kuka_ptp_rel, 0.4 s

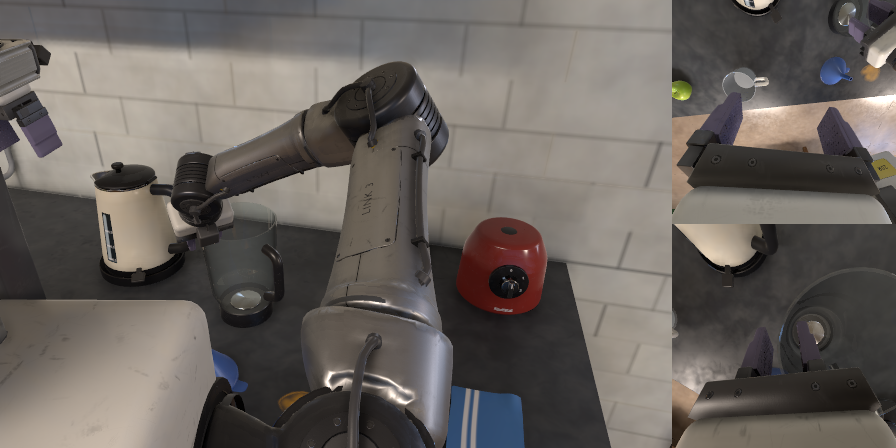R joints 111 12 -123 93 -106 44 65, 619 9 1085, 54 20 -82, 44 -90 7, 33. L joints 107 44 -84 89 -76 96 21, 567 238 1278, 13 -18 -98, -46 -88 10, 94. Torso joints 392. Base. Camera -153 -225 1550, 87 0 -50, 0 -100 0

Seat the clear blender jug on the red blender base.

R: PTP_REL {A1 -0.12, A2 0.02, A3 -0.12, A4 0.14, A5 -0.50, A6 0.00, A7 0.40}
R: GRIP(0.0)
